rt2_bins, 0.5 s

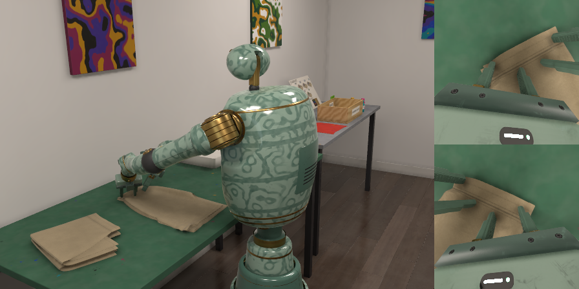R 671 -48 22, 42 33 -84, 62 -79 0, 48. L 677 59 21, 41 -31 -86, -62 -78 -1, 48. Base. Camera -674 1398 764, 52 -81 -27, -84 -54 -3

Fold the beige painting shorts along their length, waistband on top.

0 128 127 125 128 129 128 144 128 128 126 128 128 128 143 128 128 128
